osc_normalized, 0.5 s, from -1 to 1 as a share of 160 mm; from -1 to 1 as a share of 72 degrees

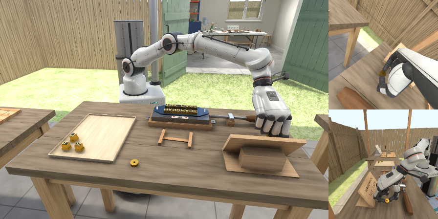R 773 459 868, 3 0 -100, 99 -13 3, 9, tips 24 44 154, 25 86 156, 9 62 94, -14 57 84, -30 58 76. Base. Camera 1246 -40 1294, -86 17 -47, 20 98 -1

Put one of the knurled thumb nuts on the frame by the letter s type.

[-0.190, -0.192, 0.382, 0.000, -0.002, 0.029, 1.00, 0.000, 0.000, 0.000, 0.000, 0.000, 0.000, -0.003, 0.010, -0.023, 0.002, 0.011, -0.013, -0.005, 0.008, -0.014, 0.000, 0.000, 0.000]
